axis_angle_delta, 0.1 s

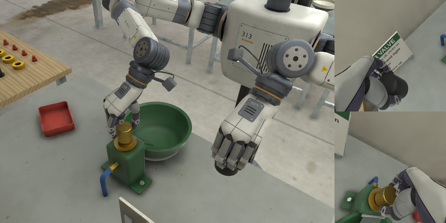R 595 -175 982, 0 1 -100, 96 -28 0, 30, tips 16 15 125, 15 78 125, 7 43 73, -10 41 64, -22 40 58. L 567 114 1072, 0 0 -100, -99 17 0, 47, tips 15 -13 125, 21 -75 125, 4 -76 126, -13 -68 122, -28 -70 110. Base. Camera 962 214 1508, -63 -42 -65, -59 81 5

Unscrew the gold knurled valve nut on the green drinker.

right position: 0.1 0.1 0.0; rotation: 0.00 0.01 -1.00 29.1; gripper: 3.0; thumb: 0.0 0.0 0.0; index: 0.0 0.0 0.0; middle: 0.0 0.0 0.0; ring: 0.0 -0.1 0.1; little: 0.1 0.0 0.1
left position: 0.0 0.1 0.1; rotation: -0.90 -0.43 0.06 0.1; gripper: 3.2; thumb: 0.1 -2.6 -0.5; index: -0.2 1.5 -0.3; middle: 0.1 1.1 -0.3; ring: 0.1 0.1 0.0; little: 0.0 0.0 0.0
